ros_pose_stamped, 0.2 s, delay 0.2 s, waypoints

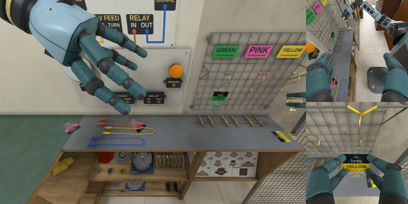R 518 -581 238, 82 -1 -57, 0 -100 0, 44, tips 19 -31 131, 19 29 131, -19 28 131, -19 -32 130. L 334 32 429, 8 -77 -63, -100 -2 -9, 112, tips 19 66 131, 19 -66 131, -19 -66 131, -19 66 131. Base. Head 0 37. Camera 140 -2 516, 80 0 -61, 0 -100 0
right_pose: {position: {x: 0.5175, y: -0.5810, z: 0.2377}, orientation: {x: 0.887, y: -0.001, z: 0.461, w: 0.003}}
right_gripper: {position: 0.0440}
right_thumb: {thumb_x: 0.0189, thumb_y: -0.0315, thumb_z: 0.1308}
right_index: {index_x: 0.0186, index_y: 0.0287, index_z: 0.1310}
right_middle: {middle_x: -0.0186, middle_y: 0.0282, middle_z: 0.1309}
right_ring: {ring_x: -0.0186, ring_y: -0.0321, ring_z: 0.1305}
left_pose: {position: {x: 0.3336, y: 0.0325, z: 0.4285}, orientation: {x: 0.632, y: -0.645, z: 0.335, w: 0.270}}
left_gripper: {position: 0.1117}
left_thumb: {thumb_x: 0.0186, thumb_y: 0.0661, thumb_z: 0.1310}
left_index: {index_x: 0.0186, index_y: -0.0662, index_z: 0.1310}
left_middle: {middle_x: -0.0186, middle_y: -0.0662, middle_z: 0.1310}
left_ring: {ring_x: -0.0186, ring_y: 0.0662, ring_z: 0.1310}
base: {forward: 0.0000, left: 0.0000, turn_left: 0.000}
head: {pan: -0.001, tilt: 0.649}

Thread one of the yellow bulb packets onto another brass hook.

right_pose: {position: {x: 0.5193, y: -0.5792, z: 0.2380}, orientation: {x: 0.889, y: 0.003, z: 0.458, w: 0.000}}
right_gripper: {position: 0.0293}
right_thumb: {thumb_x: 0.0188, thumb_y: -0.0209, thumb_z: 0.1290}
right_index: {index_x: 0.0186, index_y: 0.0154, index_z: 0.1282}
right_middle: {middle_x: -0.0186, middle_y: 0.0154, middle_z: 0.1280}
right_ring: {ring_x: -0.0186, ring_y: -0.0242, ring_z: 0.1292}
left_pose: {position: {x: 0.3336, y: 0.0328, z: 0.4285}, orientation: {x: 0.632, y: -0.645, z: 0.336, w: 0.270}}
base: {forward: 0.0000, left: -0.0001, turn_left: 0.000}
